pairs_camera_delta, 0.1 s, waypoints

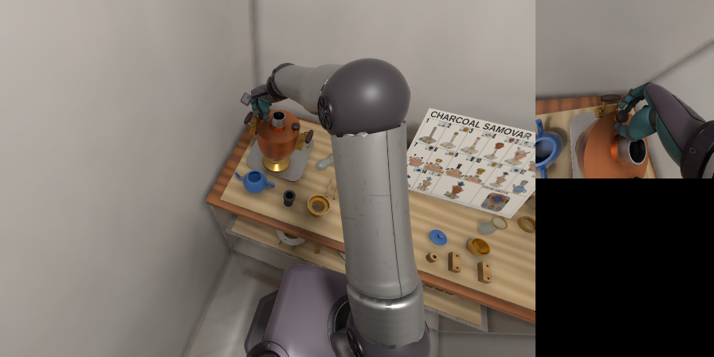R -20 -214 828, 1 51 86, -49 -75 45, 28, tips 15 25 124, 24 68 125, 6 69 125, -10 40 63, -21 39 58. Base. Camera 857, 0 -51 -86

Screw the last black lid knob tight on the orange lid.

position x=+1 y=+0 z=+1 rotation rx=+0.0 ry=+0.2 rz=+0.4 grip=+1 thumb thumb_x=+0 thumb_y=+0 thumb_z=+0 index index_x=+0 index_y=+0 index_z=+0 middle middle_x=+0 middle_y=+0 middle_z=+0 ring ring_x=+0 ring_y=+0 ring_z=+2 little little_x=+0 little_y=+0 little_z=+0 | base forward=+0 left=+0 turn_left=+0.0
